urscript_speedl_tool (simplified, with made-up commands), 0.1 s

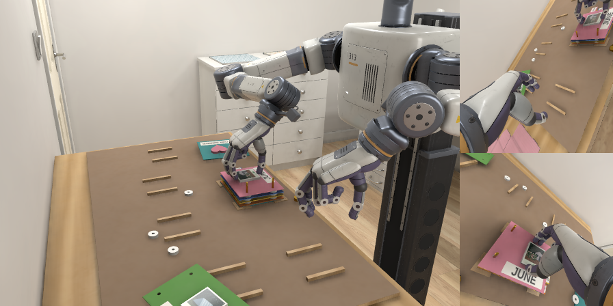R 37 458 967, 0 100 -2, -95 0 -32, 54, tips 15 12 124, 24 81 125, 6 81 125, -10 40 66, -22 39 60. L 174 371 622, 0 100 0, 97 0 -25, 58, tips 15 -10 124, 23 -83 125, 6 -83 125, -10 -40 66, -21 -39 60. Base. Camera 518, -1 39 92, 100 2 0

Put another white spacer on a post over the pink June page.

right: speedl(in_tool([-0.028, 0.007, -0.101, 0.05, 0.07, -0.09]), a=5)
right: rq_move(101)
right: set_thumb([0.000, 0.000, 0.000])
right: set_index([0.000, 0.000, 0.000])
right: set_middle([0.000, 0.000, 0.000])
right: set_ring([0.000, 0.000, 0.000])
right: set_little([0.000, 0.000, 0.000])
left: speedl(in_tool([0.000, 0.000, 0.000, 0.00, 0.00, 0.00]), a=5)
left: rq_move(101)
left: set_thumb([0.000, 0.000, 0.000])
left: set_index([0.000, 0.000, 0.000])
left: set_middle([0.000, 0.000, 0.000])
left: set_ring([0.000, 0.000, 0.000])
left: set_little([0.000, 0.000, 0.000])
set_base([0.000, 0.000, 0.00])
